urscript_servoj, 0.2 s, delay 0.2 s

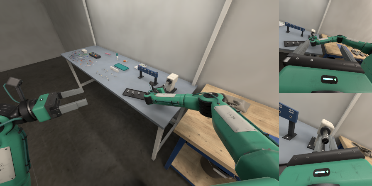R joints 72 22 -104 67 -5 -97 -102, 805 -294 124, 66 -75 0, -60 -53 60, 21. L joints 17 28 12 141 -90 71 1, 444 174 384, 44 -89 -7, -86 -45 26, 110. Torso joints 696. Camera 140 -9 645, 75 -8 -66, -11 -99 0
servoj([1.2571, 0.3771, -1.8066, 1.1672, -0.0938, -1.6912, -1.7716]) # right
rq_move(207) # right
servoj([0.2928, 0.4842, 0.2157, 2.4577, -1.5778, 1.2459, 0.0150]) # left
rq_move(0) # left
set_torso([0.696])

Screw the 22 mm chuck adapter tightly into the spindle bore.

servoj([1.1470, 0.3823, -1.5975, 1.1553, -0.2646, -1.6777, -0.9881]) # right
rq_move(230) # right
servoj([0.2875, 0.4828, 0.2175, 2.4597, -1.5772, 1.2452, 0.0114]) # left
set_torso([0.697])
